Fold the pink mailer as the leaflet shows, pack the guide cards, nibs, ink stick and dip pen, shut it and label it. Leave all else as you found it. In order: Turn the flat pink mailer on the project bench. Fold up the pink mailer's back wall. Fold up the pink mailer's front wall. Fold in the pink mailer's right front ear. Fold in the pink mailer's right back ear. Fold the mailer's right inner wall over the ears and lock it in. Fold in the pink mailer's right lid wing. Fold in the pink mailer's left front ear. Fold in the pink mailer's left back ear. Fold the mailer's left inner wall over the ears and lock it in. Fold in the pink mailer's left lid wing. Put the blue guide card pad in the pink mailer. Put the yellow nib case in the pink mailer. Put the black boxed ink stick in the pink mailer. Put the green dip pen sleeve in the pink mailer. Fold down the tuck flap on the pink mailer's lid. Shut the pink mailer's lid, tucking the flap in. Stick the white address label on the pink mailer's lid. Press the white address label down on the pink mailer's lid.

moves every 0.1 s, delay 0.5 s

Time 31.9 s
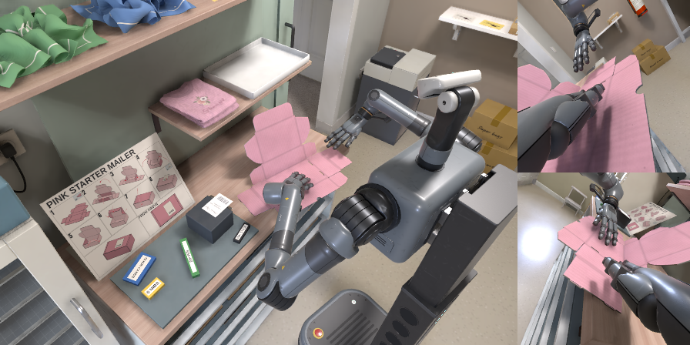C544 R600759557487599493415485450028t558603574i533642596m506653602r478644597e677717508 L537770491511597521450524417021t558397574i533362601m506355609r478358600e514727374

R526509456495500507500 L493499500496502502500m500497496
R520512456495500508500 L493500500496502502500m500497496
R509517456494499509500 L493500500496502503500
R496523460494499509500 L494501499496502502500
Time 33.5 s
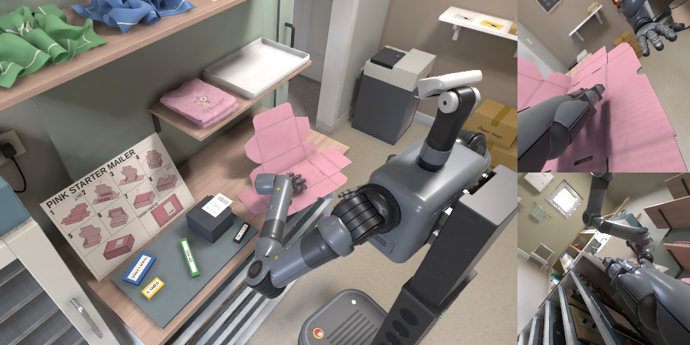C544 R599790493445577467434436461028t558603574i533642596m506653602r478644597e689733459 L530771491505599510442511420030t558397574i534356594m506344597r478355596e507722380

R482475524502499497500 Lm500503501r500503503
R490464518504500493500 Li499504505m500502501
R498459511506502489500 Lm500502500
R499461509507503488500 Li499504505m500506505
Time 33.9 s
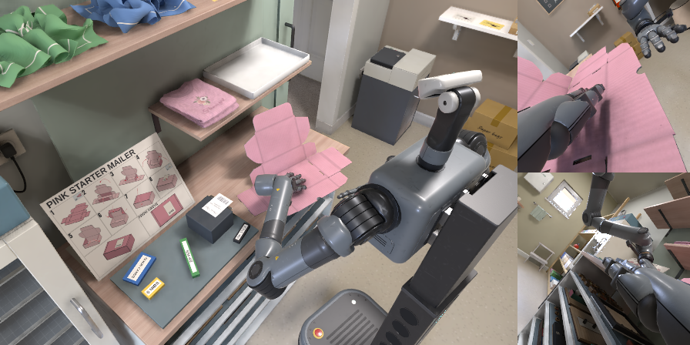C544 R599790494445577468434436461028t558603574i533642596m506653602r478644597e689733459 L530771491506599510442512420030t558397574i534355594m506343597r478354595e507723380

R497468509507503489500r500502497 L501508498492499501500i499505507
R497479508505502492500 L502504499488497497500i499506507m500506507
R497487506503502494500r500504496 L503502499485496494500i499506507m500505507
R497491506503502495500r499505495 L503500500484495493500i499504505m500505508
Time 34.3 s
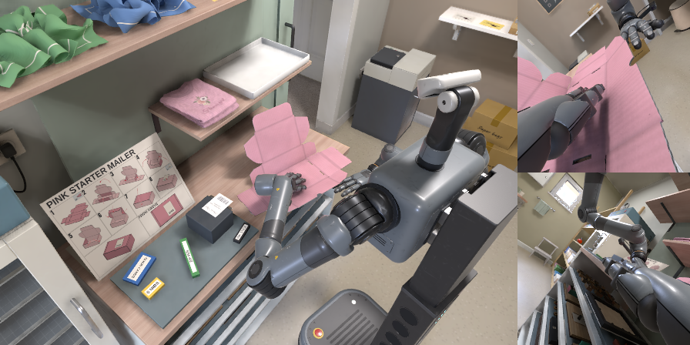C544 R595778501451582471429443458028t558603574i533642596m506653602r478641600e689733464 L530771491506599510442511420031t558397574i534355593m506343594r478354594e507723380

R496491506503502495500r499505494 L503500499483495493500i499504505m500505508r501504505
R496492506502501495500r499505493 L503499499484495492500m500506507r501505506
R496492507502501495500r500504495 L503499499484495491500i500499498m500506508
R496492508503502494500r500504495 L503499499484495491500i501496495m500506507r501506508
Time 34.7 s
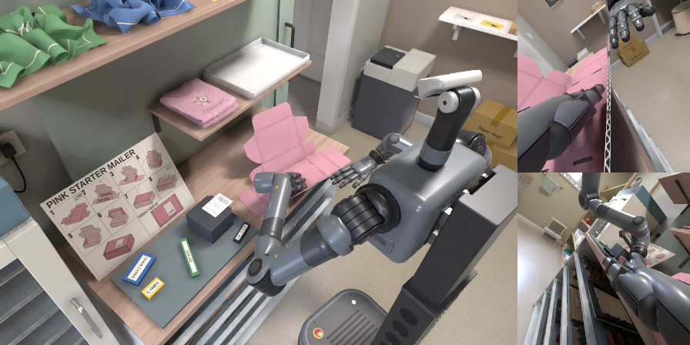C544 R594767504464591481420460456028t558603574i533642596m506653602r479640601e695727468 L531770491511599504444509417029t558397574i533357596m506344595r478354594e507723382

R495492508503502494500 L503500499483495491500i500497496
R495493508502501494500 L503500499483495491500i500498498m500505506r501507509
R494494508502501495500 L504500499484494491500m500505505r501509511
R494496509502501495500 L504501500485493492500r501510512
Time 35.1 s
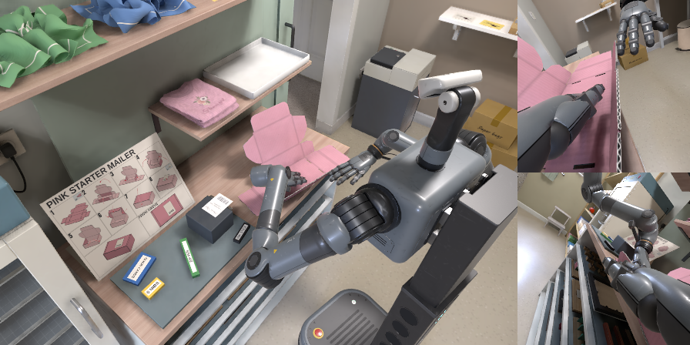C544 R594763507472595486416468456028t558603574i533642596m506653602r478644597e695726472 L533767490525596489451503413026t558397574i533361601m506346599r478353592e506722387

R494497511502500494500 L504501501485493493500m500502502r501512513
R493497511502500494500 L504501501485493493500m500499499r502512514
R493498512502501494500 L504502501485492493500m500496497r502512513
R493499512502501494500 L504502500485492492500m500496496r501511512
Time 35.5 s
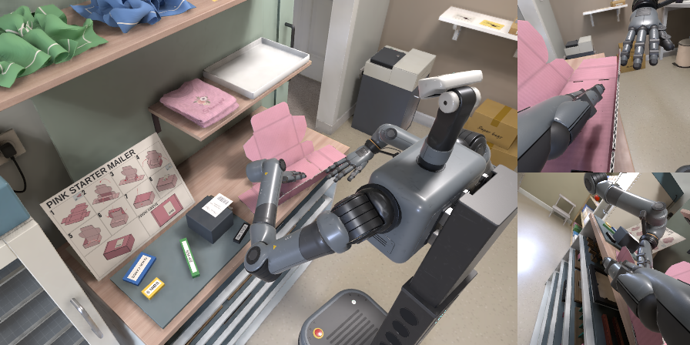C544 R592759510480598491413478457028t558603574i533642596m506653602r478644597e694725478 L535763490539589477457496410027t558397574i533357597m506349603r478352592e505722391

R492501513502500494500r500501499 L503504499486494493500
R489506517502501493500 L502506499
R488512519503501493500r500499500
R490515515r500499501 L500509497492499499500
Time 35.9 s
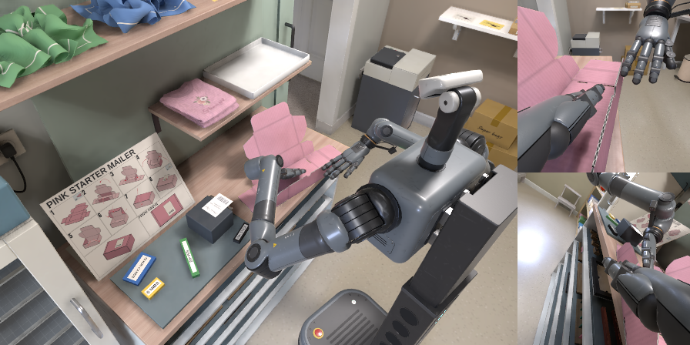C544 R590757513488599495411487456028t558603574i533642596m506653602r478646595e692724484 L537759491551581472465489407026t558397574i533357597m506351605r478353594e505722393

R493514510
R497509505500501498500r500497504 Lr501511511
Rr501495506 L500509498i500501501
R497505504499502496500r501494507 Lr501512512
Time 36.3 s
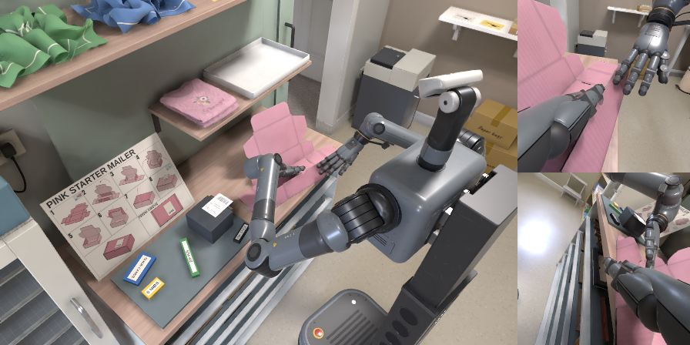C544 R587758519497600499410497456028t558603574i533642596m506653602r478647593e687724492 L539757491558575470471485406027t558397574i533357597m506348602r478354595e506722394

Rr501494507 Li500501500r502514513
R499506503r501494508 Li500500499
R502503500498502497500r501493509 Lr502515514
R508493491497502500500
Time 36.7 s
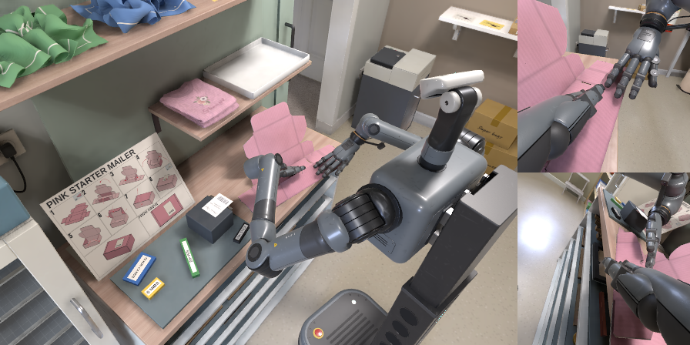C544 R585761522496600501411497455028t558603574i533642596m506653602r478649591e684724494 L539757491559575470472485405028t558397574i533357596m506347602r478354595e506722394

R516487481496502503500r501494507
R523487476495502505500r501496505 Lr502515514
R527490477495503506500
R530491480497503505500
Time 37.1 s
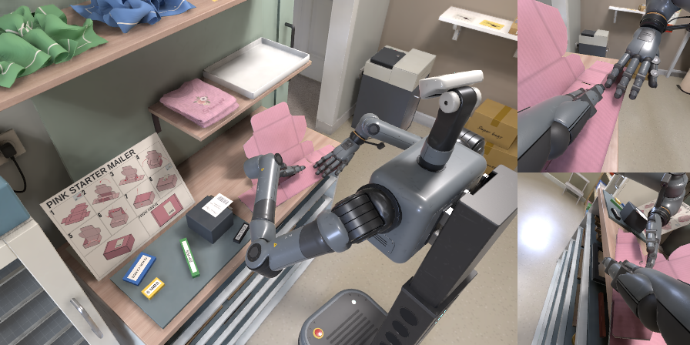C544 R585760522495600501411496454028t558603574i533642596m506653602r478647593e684724494 L539757492559575471472485405027t558397574i533358596m506347602r478354595e506722394

R527491488497504502500r500502498 L500503496r502515515
R515490503495506498500r500503496 L500485495493499500500r502516515
R505490514493508496500 L499472496496497502500
R503490518493508495500 L497471499501494506500r500501501
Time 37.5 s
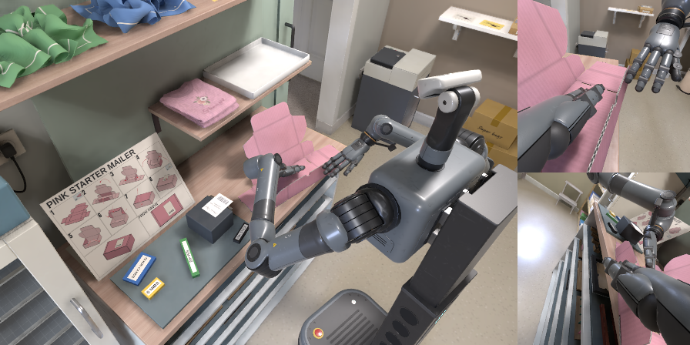C544 R592755513488599495411487456028t558603574i533642596m506653602r478641601e692723487 L538757492559576471471486405027t558397574i533357596m506347602r478355596e506722394

R504490518493508495500r500501499 L495477498505492509500r499491493
R504490516493508495500 L496483497507492509500r499489491
R503490517494508496500 L496487496507492509500r499492492
R503490518494508496500 L495489497507492509500r499495494e502501483
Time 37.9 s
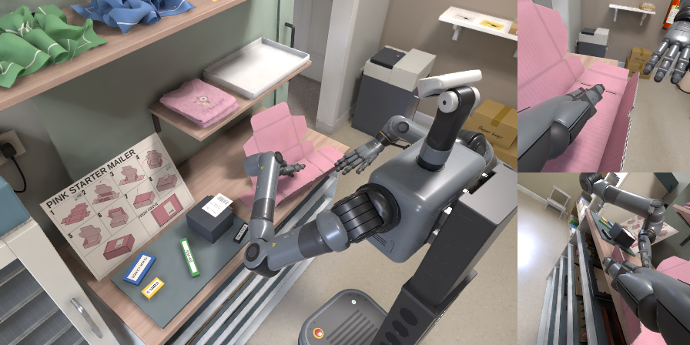C544 R601750511485598491408483465028t558603574i533642596m506653602r478643599e701719475 L538753490558575469473483405027t558397574i533357596m506347602r479368609e505721394

R503490517493508495500 L496489498508492509500r500496496
R504490517494508495500 L496489498508492509500
R503492514495506497500 L497491498507493508500
R502496508497503498500 L498495498
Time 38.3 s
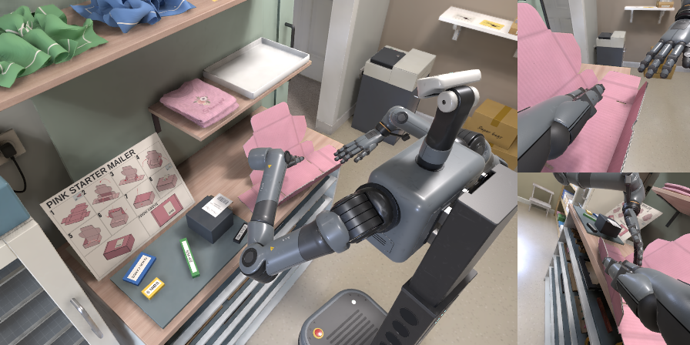C544 R603746518491598482403487478028t558603574i533642596m506653602r478644597e699719481 L536743490551584482486488402027t558397574i533357596m506347602r479360602e502718388

hold
L500501500500500500500
hold
R500500499 L501500500
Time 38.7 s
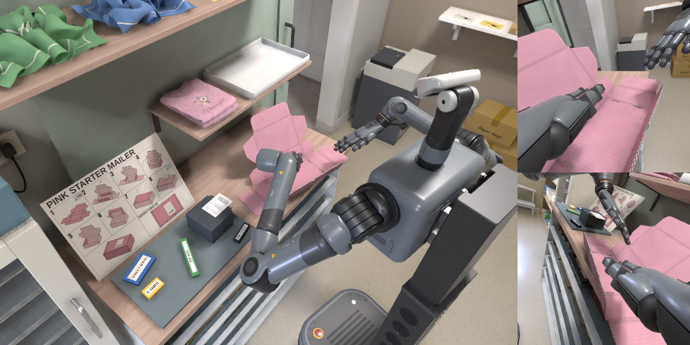C544 R604741526495596474401492491028t558603574i533642596m506653602r478644597e697717487 L534739490540592498500498400027t558397574i533357596m506347602r478355597e503718380

hold
Li500500501r500499498
Lt507505503i500503504m500501501
Lt520523514i498513513m500510509r500501500
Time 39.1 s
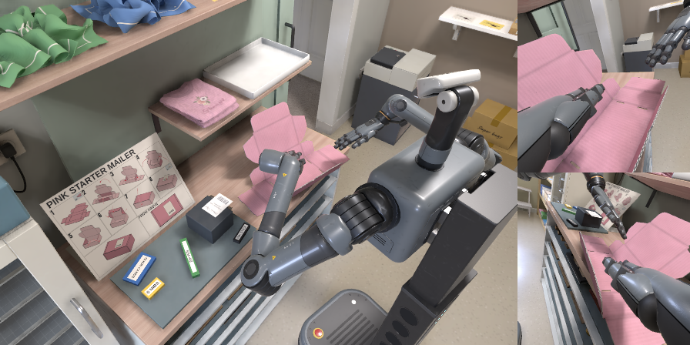C544 R604741527496596472401493493028t558603574i533642596m506653602r478644597e697716489 L533738489537593501501500400027t558397574i533357596m506347602r478355597e504718379

Lt519552532i497521519m500520516r501513511
Lt493578544i497527520m500531517r502522517
Lt450590536m500530513r503526516
Lt445567519i498515508m500522508r502519509
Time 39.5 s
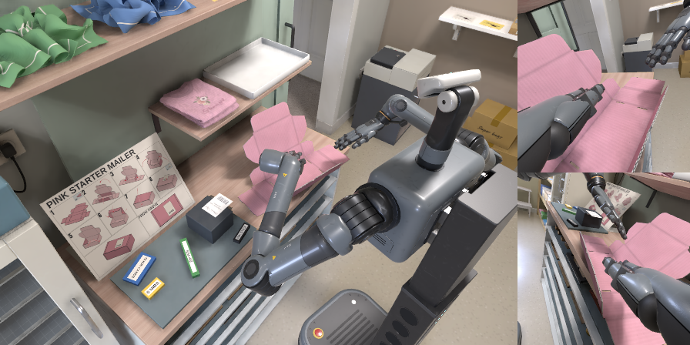C544 R605741527496596472401493492028t558603574i533642596m506653602r478644597e697716489 L534738489537593501501500400027t558397574i533357596m506347602r478356597e504718379

Lt460537503i499509504m500514504r501510503
Lt484517496r500504500
Lt490507498m500504500r500504500
Rt504498501i500498503m500499501 Lt494503499
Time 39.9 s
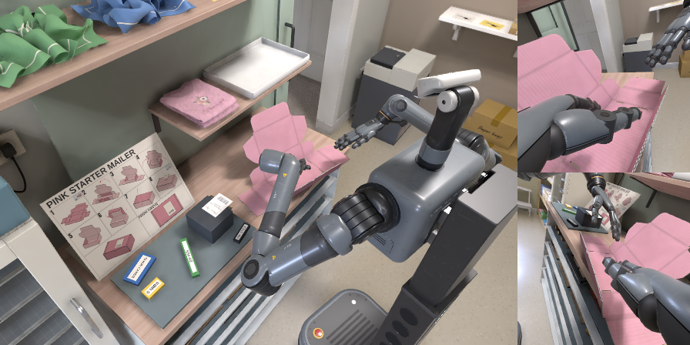C544 R605741527496596472401493492028t558603574i533642596m506653602r478644597e697716489 L534738489537593501501500400063t572458613i530382618m506374620r480375616e504718379

Rt519480512i499491510m500492507r500497503
Rt520451530i497477520m500482514r501489511
Rt497423544i496469523m500469519r503475519
Rt454410538i497477515m500467513r503470519
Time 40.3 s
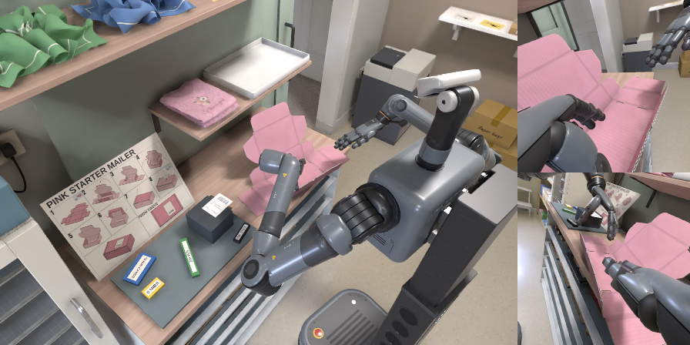C544 R604741527496596472401493492028t558603574i533642596m506653602r478644597e697716489 L534738489537593501501500400096t523510623i529393623m506392625r482390621e504718379

Rt441430520i498485507m500473508r502481511
Rt459461504i499493503r501486505
Rt483481497m500494502
Rt491496499i500499501m500497501 Li500503501r500501500
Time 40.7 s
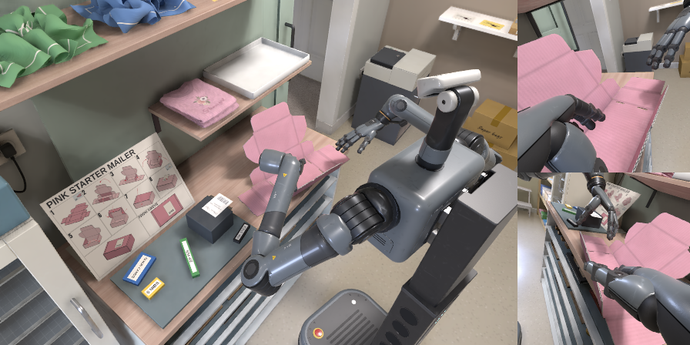C544 R604741527496596472401493492044t579573594i531627611m506640613r479637604e697716489 L534738489537593501501500400096t517513622i529394623m506393625r482393621e504718379

R500500502498505501500t494506500i499494501m500493500r501492501 L501501500501498502500t500496502i499509502m500505500r501505500
R499501505495511502500t495514501i499489501m500488500r501488501 L504503499502494504500
R499502506493514503500i499487500m500488500r501487500 L507505498503492506500t500495501i499506500m500505500r500505500
R499502507492515503500i499489499m500488500r501489500 L508505498503492506500t500494501i500503500m500505500r500505500
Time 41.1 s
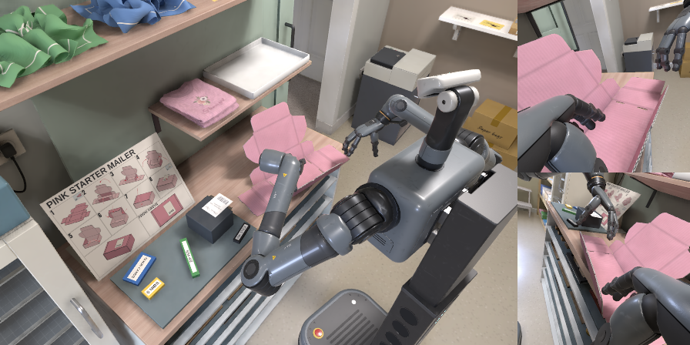C544 R605741527496596472401493492096t524493624i529605624m506608624r482610620e697716489 L534738489537593501501500400096t517513622i529394623m506393625r482393621e504718379

R500502507492516502500i499489500m500488500r501489500 L508505499503491506500i500503500m500505500r500505500
R499501507492516502500t500502498i499487500m500488500r501488500 L507505499503491506500i500504500m500505500r500505500
R499501506492515503500t500508499i499488500m500488500r501488500 L507505499504492506500m500505500r500505500
R499502506492515503500t500511500i500495500m500490500r501490500 L507506499503492506500i500503500m500505500r500505500
